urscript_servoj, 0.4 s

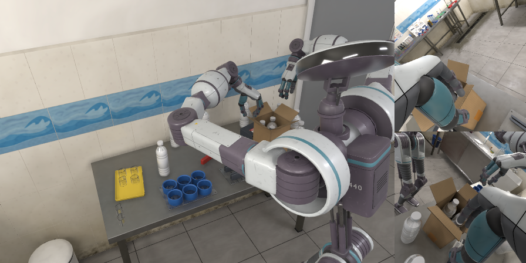R joints -41 104 44 82 137 -87 -99, 554 -577 1141, -1 -1 -100, -12 99 0, 56, tips 21 20 153, 29 96 154, 6 96 154. L joints 96 4 -81 78 116 -79 -64, 570 -264 1139, -1 -1 -100, 71 71 -1, 29, tips 21 -33 153, 29 -83 155, 5 -82 155. Torso joints 545. Base. Camera -283 819 1942, 64 -54 -55, -67 -74 -5
servoj([-0.7073, 1.8189, 0.7625, 1.4348, 2.3840, -1.5107, -1.7210]) # right
rq_move(136) # right
set_thumb([0.021, 0.020, 0.153]) # right
set_index([0.029, 0.096, 0.154]) # right
set_middle([0.006, 0.096, 0.154]) # right
servoj([1.6798, 0.0755, -1.4188, 1.3571, 2.0175, -1.3820, -1.1131]) # left
rq_move(193) # left
set_thumb([0.021, -0.033, 0.153]) # left
set_index([0.029, -0.083, 0.155]) # left
set_middle([0.005, -0.082, 0.155]) # left
set_torso([0.545])
set_base([0.000, 0.000, 0.0000])

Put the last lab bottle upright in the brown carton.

servoj([-0.5983, 1.6289, 0.7450, 1.5096, 2.2465, -1.3635, -1.3937]) # right
rq_move(135) # right
servoj([1.6796, 0.0755, -1.4186, 1.3552, 2.0182, -1.3833, -1.1149]) # left
rq_move(194) # left
set_middle([0.006, -0.083, 0.155]) # left
set_base([0.000, 0.000, 0.0001])
